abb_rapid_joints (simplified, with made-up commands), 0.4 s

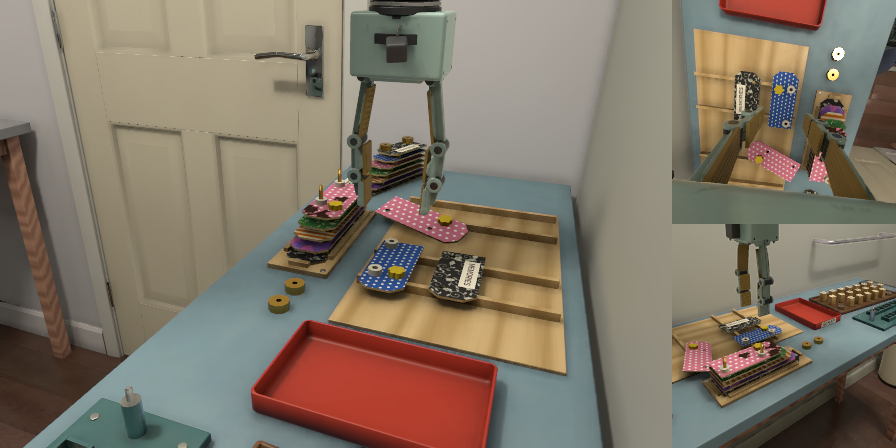R joints -37 34 101 0 45 -53, 646 461 1045, 0 0 -100, -100 0 0, 78. Torso joints 145. Camera 808 -215 1302, -32 86 -41, 94 35 1
MoveAbsJ [-36.9,34.4,100.7,0.0,44.6,-53.5], v10, fine, tool0;
g_MoveTo 78.1;
Set_torso [145.0];

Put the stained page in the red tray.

MoveAbsJ [-42.5,33.0,100.9,0.0,46.2,-47.8], v200, fine, tool0;
